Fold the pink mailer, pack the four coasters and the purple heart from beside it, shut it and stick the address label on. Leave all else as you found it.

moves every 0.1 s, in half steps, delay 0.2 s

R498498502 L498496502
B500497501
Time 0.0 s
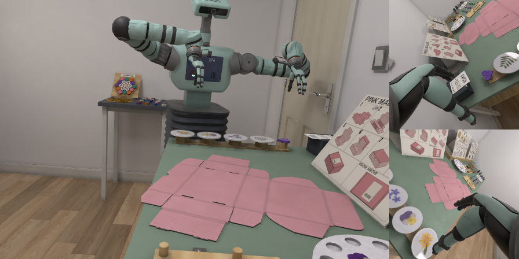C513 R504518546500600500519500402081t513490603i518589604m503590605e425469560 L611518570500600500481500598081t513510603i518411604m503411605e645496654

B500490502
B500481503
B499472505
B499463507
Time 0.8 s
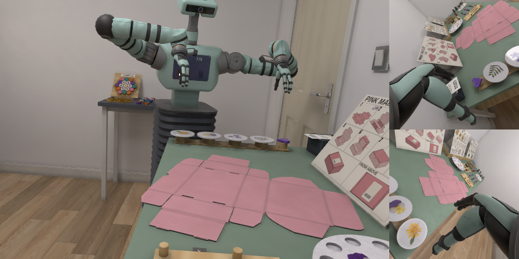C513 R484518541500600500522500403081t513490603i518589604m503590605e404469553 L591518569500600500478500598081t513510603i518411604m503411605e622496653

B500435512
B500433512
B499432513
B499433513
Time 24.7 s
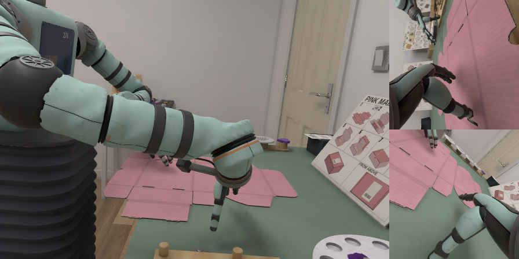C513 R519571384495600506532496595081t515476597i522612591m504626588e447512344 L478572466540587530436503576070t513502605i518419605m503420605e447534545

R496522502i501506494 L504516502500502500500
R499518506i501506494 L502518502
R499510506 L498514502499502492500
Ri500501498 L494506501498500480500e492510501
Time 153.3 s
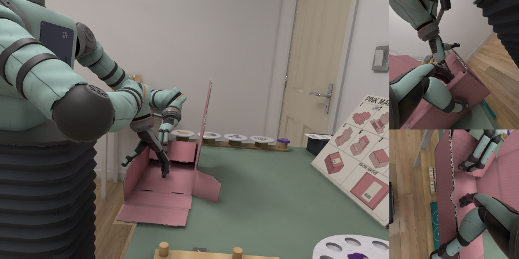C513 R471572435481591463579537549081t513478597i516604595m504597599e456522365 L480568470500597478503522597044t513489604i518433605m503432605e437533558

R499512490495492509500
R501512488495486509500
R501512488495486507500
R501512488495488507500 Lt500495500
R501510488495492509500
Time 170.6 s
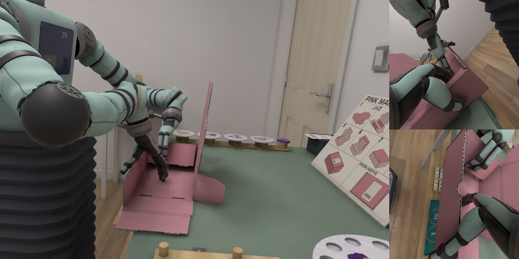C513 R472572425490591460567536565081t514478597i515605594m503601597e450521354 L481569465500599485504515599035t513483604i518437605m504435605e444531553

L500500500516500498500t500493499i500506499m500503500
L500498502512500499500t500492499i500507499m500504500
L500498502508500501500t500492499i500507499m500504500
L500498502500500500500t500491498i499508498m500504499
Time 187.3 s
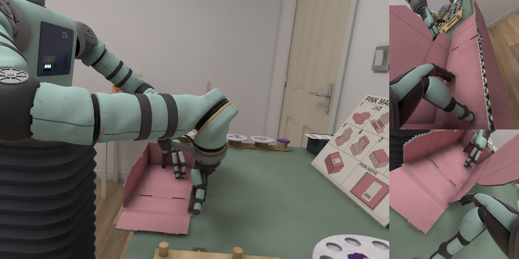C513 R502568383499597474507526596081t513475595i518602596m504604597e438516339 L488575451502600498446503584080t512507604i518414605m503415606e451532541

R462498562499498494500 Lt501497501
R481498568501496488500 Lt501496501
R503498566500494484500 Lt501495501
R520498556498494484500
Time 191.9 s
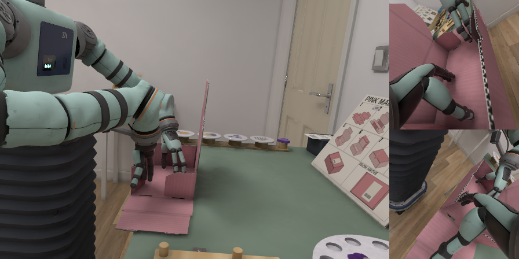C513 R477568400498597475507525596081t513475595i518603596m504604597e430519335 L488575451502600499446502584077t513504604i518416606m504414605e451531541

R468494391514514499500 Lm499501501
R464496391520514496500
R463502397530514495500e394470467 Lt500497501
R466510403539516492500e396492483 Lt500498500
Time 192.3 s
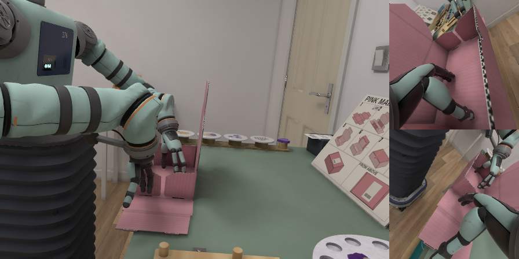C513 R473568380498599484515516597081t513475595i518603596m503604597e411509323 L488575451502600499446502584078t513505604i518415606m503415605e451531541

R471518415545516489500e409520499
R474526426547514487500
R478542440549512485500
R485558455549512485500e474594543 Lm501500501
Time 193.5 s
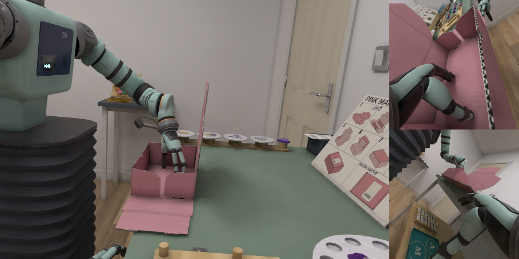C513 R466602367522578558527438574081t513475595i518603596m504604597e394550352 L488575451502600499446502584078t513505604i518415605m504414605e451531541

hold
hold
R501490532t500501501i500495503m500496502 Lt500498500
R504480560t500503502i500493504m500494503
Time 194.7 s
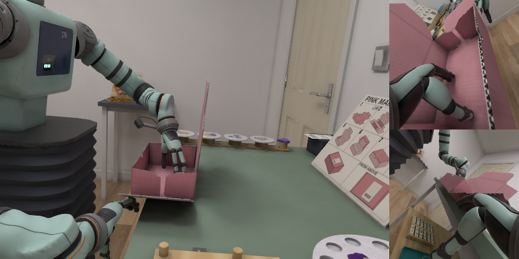C513 R468582387521579557527439575081t513482599i518592603m504591605e384550352 L488575451502600499445502584078t513504604i518415605m503414605e451531541

R517450524494480503500t500504503i500494502m500496500 Lt500498500
R521456532490478503500t500504502i500496500m500495500
R532464537502476500500t500505502i500499499m500495500
R538470536514478499500t500507503i500500499m500496500
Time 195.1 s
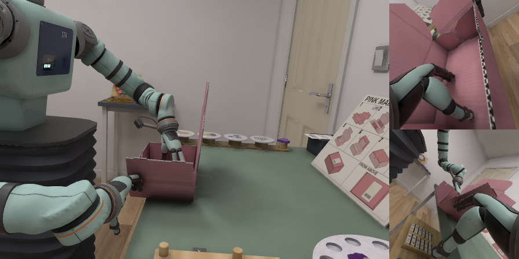C513 R470572392514581557519442579081t513486602i518583606m504583605e393546346 L488575451502600499445502584078t513504604i518415605m503414605e451531541

R537464528520482498500t500508502i500502499m500495500
R531452523520486498500i500504498m500495500
R519452528518490498500t500505500i500505498m500495500
R510458537516494498500t500505500i500510498m500495500
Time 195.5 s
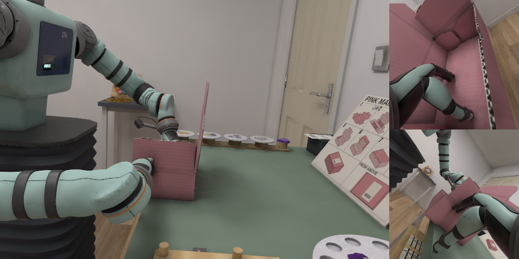C513 R478564399505575566506434575070t513494605i517577607m504577605e407545347 L488575451502600499446502584078t513505603i518415605m503414605e451531541

R506478542t500505500m500495500
R502498542500500500500t500505500m500495500
R502512538490502501500t500504500m500495500
R501518532484502500500t500504500m500495500
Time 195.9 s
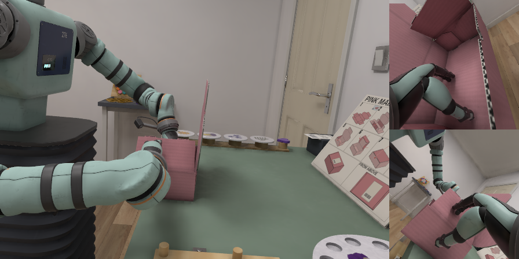C513 R480557408502569572502428569063t513501605i517583606m504570605e410547350 L488575451502600499445502584078t513505603i518415605m503414605e451531541

R501522526482500500500t500504500m499496500
R500524522478500502500t500504500m499496500 Lm501501502
R500522516468500501500t500504500m500501501
R501518512460500502500t500504500
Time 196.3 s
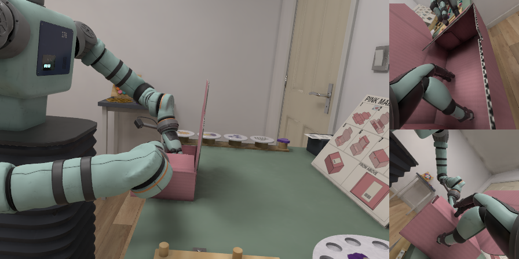C513 R480562413502577564503436577058t513505605i517585606m503565605e412547351 L488575451502600499445502584078t513504603i518415605m503414605e451531541

R501516506458500502500t500504500e521484488
R500514504460500502500t500504500
R500512502464500502500t500504500m500499500
R500510500468500501500t500504500
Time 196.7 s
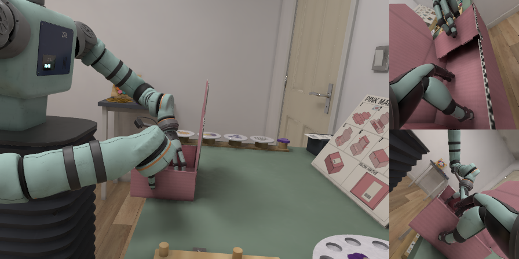C513 R480566414501592539503460592055t513509605i517585606m504568606e416544349 L488575451502600499445502584078t513504603i518415605m504414606e451531541

R500510498474500501500m500499500 Lt499498500
R500508498476500501500t500503500 Lm500502501
R500504498478500500500t500503500m500499500
R500502498480500502500t500503500m500499500
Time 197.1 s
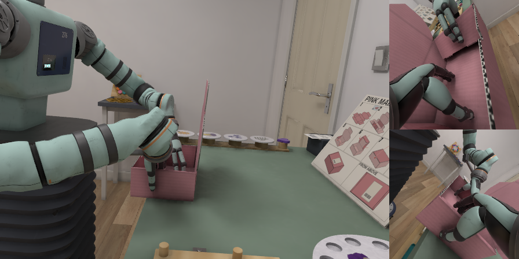C513 R480569414501598518503482598051t513513605i517585606m504568605e421540347 L488575451502600499445502584078t513504603i518415605m504414606e451531541

R500500498484500502500t500503500
R500500496488500501500 Lm500502501
R500500496490500501500t499503500m500499500
R500500496492500501500
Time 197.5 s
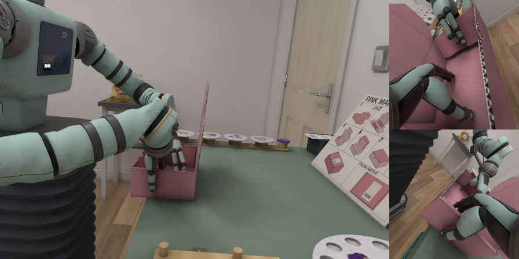C513 R480570413500600503504497600048t513516605i517585606m504569605e425537346 L488575451502600499445502584078t513504603i518415605m504414605e451531541

R500500496500500500500t500503500m500499500
R501498494508500499500t500503500m500499500
R499498494514500501500t500503500m500499500
R499498492516500500500t500503500m500499500
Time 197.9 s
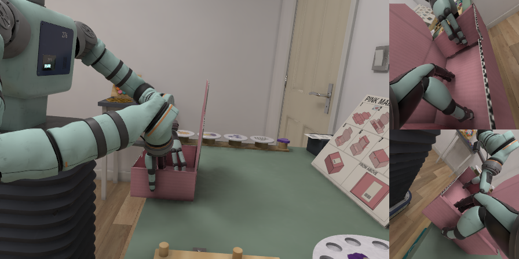C513 R480570412501600503504497600046t513519605i517585605m504570606e424537345 L488575451502600499445502584078t513504603i518415605m503414605e451531541

R499498492514500499500t500503500m500499500 Lm500503501
R499498494514500499500t500503500m500499500
R502498496518500500500t500503500m500499500
R499498494522500500500t500503500m500499500
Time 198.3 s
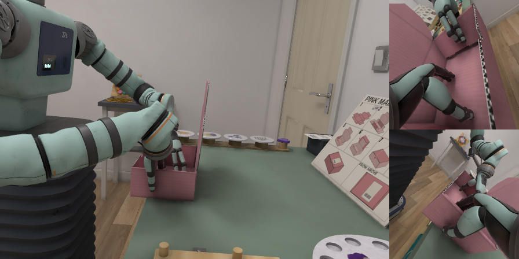C513 R480569411501599513503487599044t513522605i517585605m503573606e420539345 L488575451502600499445502584078t513504603i518415605m503414605e451531541

R499496494522500498500m500499499
R500498496520500498500t500502500m500500499e481520512 Lt499498500
R500498498512502501500
R500498500504502502500t500502500m500499500
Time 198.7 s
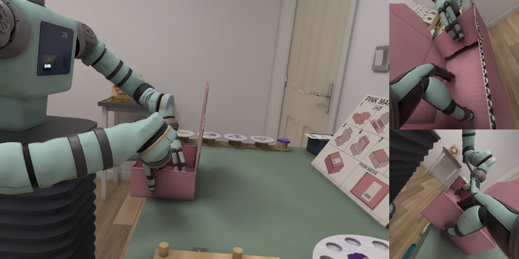C513 R480569411502596528503472596042t513525605i517585605m503575606e416542346 L488575451501600499446502584078t513504603i518415605m503414605e452531541

Rt500503500m500499500
Rm500499500
Rt501510496i500494501m500495499
R500498498506500499500t502522490i500484503m500490499 Lm501503501
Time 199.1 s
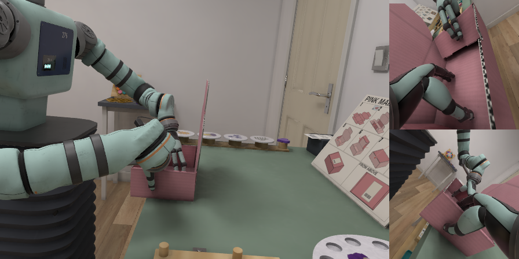C513 R480569411501595532504468595042t513527605i517585605m503577605e416543347 L488575451502600499446502584078t513504603i518415605m503414605e452531541

R500498498512500499500t504531483i500476502m500485498 Lt500498500
R500496500514500499500t503528485
R500494502514500499500t503527486m500491499
Rt503527485i500492499
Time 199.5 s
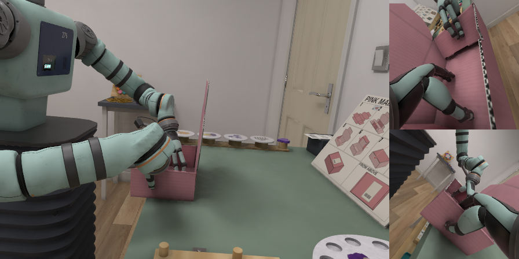C513 R480569410502593537504463593022t514534602i517568609m503568604e414544347 L488576451502600499445502584078t513505603i518415605m503415605e452531541

Ri499492499
Ri499493499 Lm500502502
Ri500493498
hold
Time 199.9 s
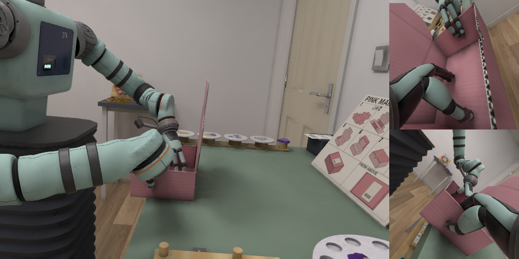C513 R480569410502591540504460591020t514533603i517567609m503565604e413544347 L488576451502600499445502584078t513505603i518414605m503415605e452531541

Lm501502502
Rt503531486i500484494m500484497
Rt502533486
R501492508502500500500m501483496 Lt501499500m502499501
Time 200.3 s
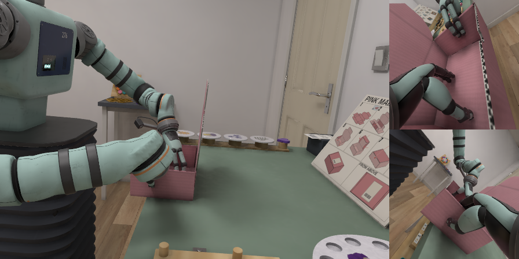C513 R480569410502591541504459591014t514538602i518565607m503565605e413544348 L488575451502600499445502584076t512504603i518414605m503417605e451532541

Rt503535481 Lm502498501
Rt503536479i499485496 Lt502499500
Lm502498501
R501498508 Lm502497501
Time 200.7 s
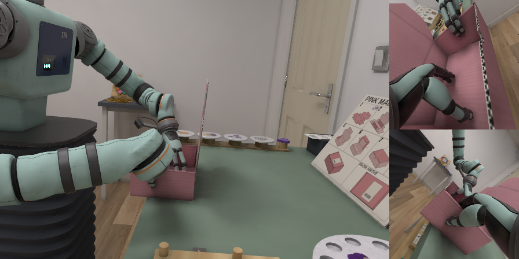C513 R480569410502591541504459591014t514538605i518564606m504564606e413544347 L488575451502600499445502584076t512504603i518414605m503417605e451532541

hold
Lt502499500m502496501
hold
Lt503499500
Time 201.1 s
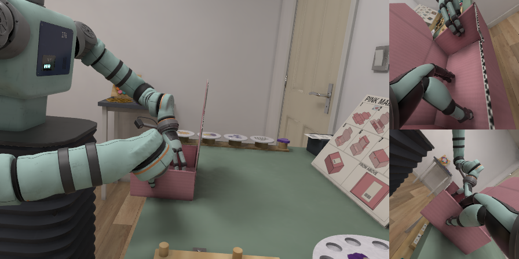C513 R480569409502591541503459591013t514538605i517564606m504564606e413544347 L488575451502600499445502584076t513504603i518414605m503416605e451532541

Lm502495501
hold
hold
Lm502494501
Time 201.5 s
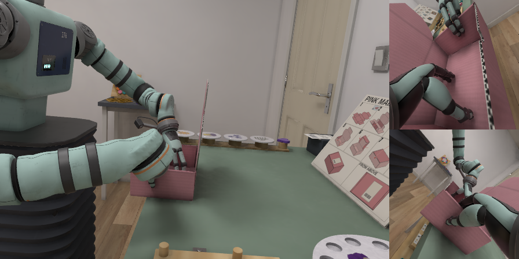C513 R480569409502591541503459591013t514538605i517564605m504564606e413544347 L488575451502600499445502584076t513503603i518414605m503416605e451532541

hold
Lt503500501
Lm503493500
hold
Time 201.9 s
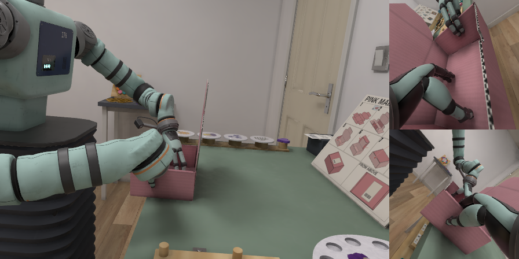C513 R480569409502591541503459591012t514538605i517564605m504564606e413544347 L488575451502600499445502584076t513503603i518414605m503416606e451532541

Lt503500500
Lm502493500
hold
R501498510t501519492i500493499m500492498
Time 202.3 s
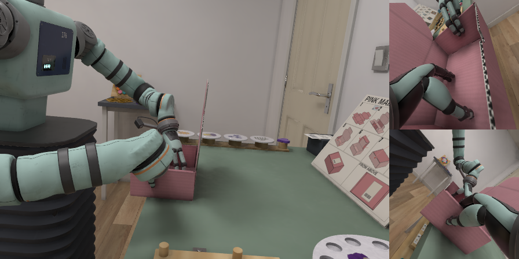C513 R480569409502591541503459591012t514539605i517563605m504563606e413544347 L488575451502600499445502584076t514503604i518414605m504415605e451531541

R501498512498500500500t500501500i500501500m500500501 Lm501493500
R500498516494500501500t500499500m500501500
R500500518490500501500t500500499i500502500m500502500 Lt503500500
R500502520486500501500t500501499i500503500m500503500
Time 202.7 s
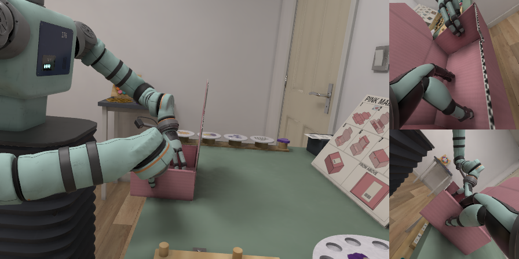C513 R480568410502592539504461592018t514534606i517564605m504564607e414544347 L488575451502600499445502584076t514503603i518414605m504414605e451531541

R498502520484500502500t500503498i500503500m500503500
R498502520484502502500t500495497i500509500m500508499
R498502520486502499500t500486495i500515499m500514498
R498502518488500499500t500483495m500515498
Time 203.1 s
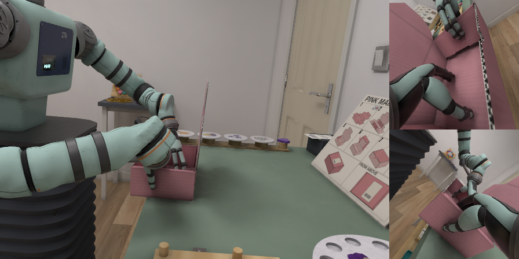C513 R480568413501596527505473596037t513522606i517572606m504571606e417542347 L488575451502600499445502584076t514503603i518414605m504414605e452531541

R499498512490500501500t501485495i500506500m500511498 Lm500494500
R499498506494500501500t500493500i500491500m500501500
R498498502t500499502i500496501
Rt500507503i500494501m500495501
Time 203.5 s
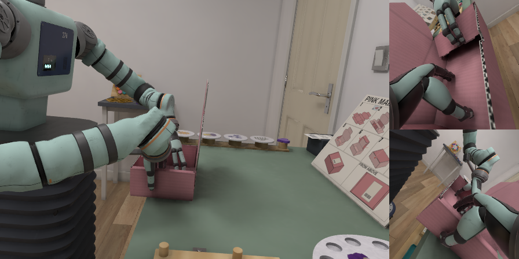C513 R480569416501598520505480598061t513507602i517577605m504582604e419541347 L488575451501600499446502584076t514502603i518414605m504413605e452531541

Rt500508501i500496500 Lm500495500
Rt500507500i500496500m500497500 Lm499496500
Rt500507500i500496500m500497500
Rt501508499i500495500m500497500
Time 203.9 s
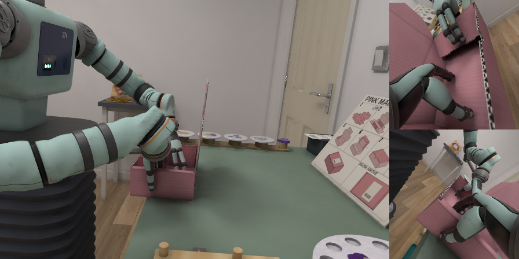C513 R479569416501598520505479598053t513511604i517575605m504579605e419541347 L488575451502600499446502584076t514502603i518414605m504413605e452531541

Rt501509499i500494500m500497500
Rt501511499i500494500m500496500
Rt501512499i500494500m500496500 Lm500496500
Rt501513498i500493500m500495500
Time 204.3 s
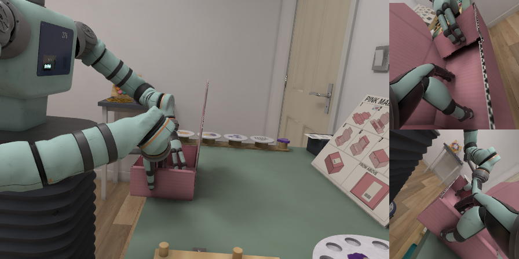C513 R480569415501598520505479598045t513515604i517570605m504574605e419541347 L488575451501600499446502584077t513503603i518414605m504414605e452531541

Rt501514498i500492500m500495500
Rt501516497i500492499m500495499
Rt501517497i500493499m500495500 Lm500496501
Ri500494499
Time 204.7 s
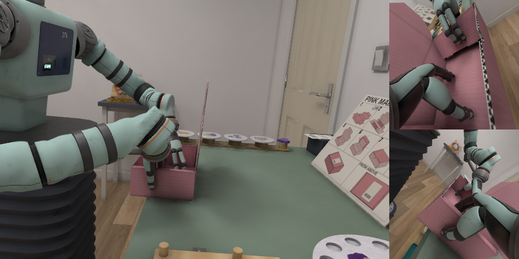C513 R480569415501598520505480598038t513517604i517565605m504569605e419541347 L488575451501600499446501584077t513503603i518414605m504414605e452531541

Rt501514497i500498500 Lm500497501
Rt500510498i500501500m500501500
Rt500508499i500503500m500502500
Rt500506499i500503500m500503500
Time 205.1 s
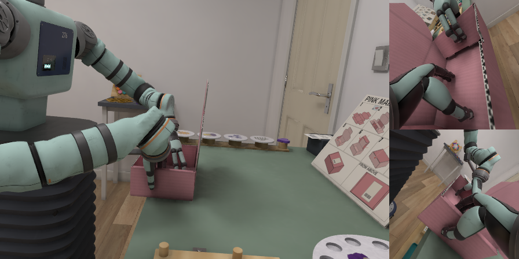C513 R479569415501598520505480598034t513518604i517563605m504566605e419541347 L488575451502600499446502584077t513503603i518414605m503414605e452531541

Rt500505499i500503500
Rt500504499
Rm500501500
Rt500504499
